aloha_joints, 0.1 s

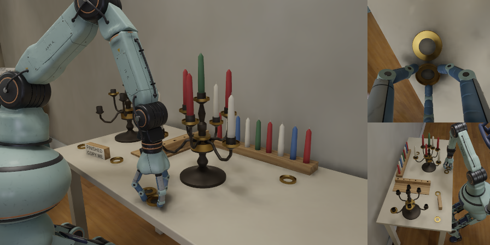R joints 77 41 115 25 24 -37, 51 -440 737, -1 0 -100, 47 -89 0, 49, tips 0 -32 146, 25 15 146, -31 18 146. Torso joints 204. Base. Camera -542 -919 1172, 82 51 -26, 52 -85 -3
[1.348, 0.717, 2.001, 0.428, 0.418, -0.654, 0.34, 0.000, -0.032, 0.146, 0.025, 0.015, 0.146, -0.031, 0.018, 0.146, 0.204, 0.000, 0.000, 0.000]

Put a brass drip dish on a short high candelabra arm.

[1.352, 0.700, 2.001, 0.411, 0.435, -0.639, 0.24, 0.000, -0.026, 0.145, 0.017, 0.010, 0.143, -0.022, 0.012, 0.144, 0.204, 0.000, 0.000, 0.000]
